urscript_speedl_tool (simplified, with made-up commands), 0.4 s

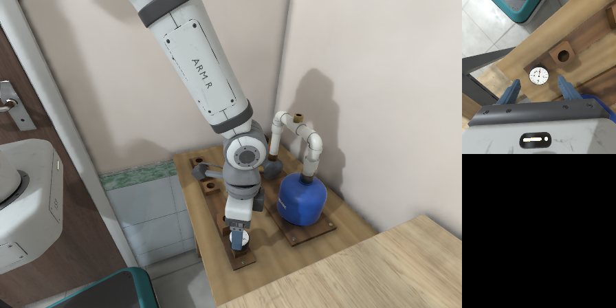R 25 410 298, 0 100 0, 17 0 99, 78. Base. Camera 514, 1 57 82, 100 -1 0

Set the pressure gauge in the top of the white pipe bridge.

speedl(in_tool([0.000, 0.000, 0.094, 0.02, 0.00, 0.00]), a=5)
rq_move(106)
set_base([0.000, 0.000, 0.000])
